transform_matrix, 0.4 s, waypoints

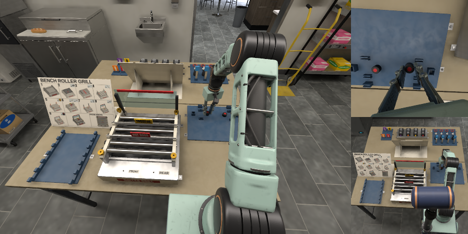R 605 -34 63, 0 0 -100, -31 95 0, 28. Base. Head 3 50. Camera -3 139 717, 64 3 -76, 5 -100 0
matrix: -0.950 -0.313 0.003 0.605 -0.313 0.950 0.003 -0.034 -0.004 0.002 -1.000 0.063; gripper: 0.028
base: 0.000 0.000 0.000
head: 0.052 0.869

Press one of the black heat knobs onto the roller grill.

matrix: -0.823 -0.568 0.002 0.500 -0.568 0.823 -0.001 0.051 -0.001 -0.001 -1.000 0.120; gripper: 0.019
